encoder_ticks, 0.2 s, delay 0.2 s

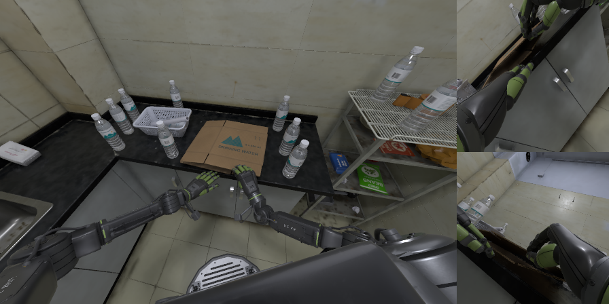R joints 6 33 -53 87 -111 -50 141, 484 -144 838, 90 20 -38, 37 7 93, 0, tips 16 40 124, 21 53 125, 5 53 125, -12 51 121, -27 51 109. L joints 43 31 -88 87 9 -18 48, 458 8 737, 19 -22 -96, -63 72 -29, 30, tips 56 -104 75, 27 -143 97, 4 -153 102, -18 -145 98, -40 -123 86. Torso joints 466. Base. Head -13 49. Camera 98 -19 1433, 64 -15 -75, -23 -97 0
2114,2427,1450,3040,783,1478,3657,0,16,40,124,21,53,125,5,53,125,-12,51,121,-27,51,109,2539,2402,1049,3034,2152,1841,2589,30,56,-104,75,27,-143,97,4,-153,102,-18,-145,98,-40,-123,86,466,0,0,2048,1896,2600

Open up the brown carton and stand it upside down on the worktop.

2114,2433,1456,3065,795,1493,3642,0,22,81,98,19,31,113,5,43,118,-12,45,118,-27,51,109,2772,2361,756,2912,2347,2054,2563,29,56,-104,75,27,-143,97,4,-153,102,-18,-144,97,-40,-124,85,466,0,0,2048,1895,2600
